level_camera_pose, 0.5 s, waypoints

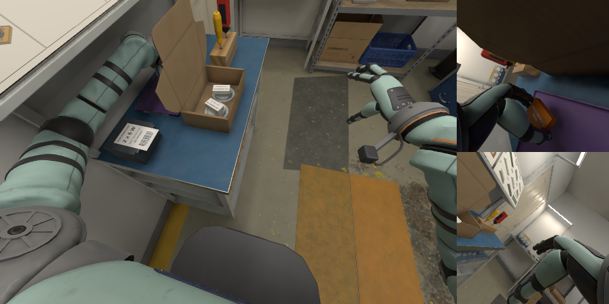R 256 275 275, -5 77 64, -6 -64 77, 81, tips 13 -10 103, 18 89 104, 3 90 105. L -226 407 574, -14 96 23, -63 9 -77, 51, tips 13 -6 104, 17 -70 105, 4 -69 105. Base. Camera 463, -6 88 47, 100 7 0
R564569319495577564494436577081t500500500i500500500m500500500 L443602393486596523437509423051t500500500i500500500m500500500 B500500500

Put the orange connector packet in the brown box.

R564569319496577564494436577081 L440602386486593533429514431036t501483498i500512499m500506499
